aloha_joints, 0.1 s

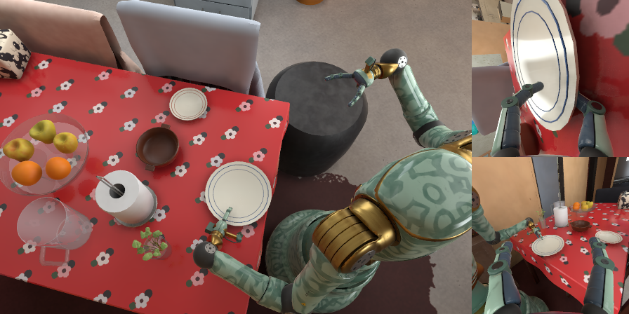R joints 24 32 -1 118 114 -76 49, 350 -87 264, 4 100 -7, 100 -5 -9, 83, tips 0 -50 96, 0 49 97. L joints -15 21 40 105 84 -91 -79, 273 302 20, 47 -67 -58, -33 47 -82, 17, tips 0 16 96, 0 -12 97. Torso joints 333. Camera 80 382 959, 33 -19 -92, -52 -85 -1
[-0.257, 0.371, 0.695, 1.828, 1.465, -1.587, -1.371, 0.21, 0.000, 0.016, 0.096, 0.000, -0.012, 0.097, 0.427, 0.552, -0.012, 2.060, 1.982, -1.330, 0.855, 1.00, 0.000, -0.050, 0.096, 0.000, 0.049, 0.097, 0.333]

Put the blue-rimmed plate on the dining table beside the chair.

[-0.261, 0.371, 0.697, 1.817, 1.467, -1.586, -1.384, 0.19, 0.000, 0.018, 0.096, 0.000, -0.008, 0.097, 0.428, 0.552, -0.012, 2.060, 1.982, -1.330, 0.855, 1.00, 0.000, -0.049, 0.096, 0.000, 0.049, 0.097, 0.333]
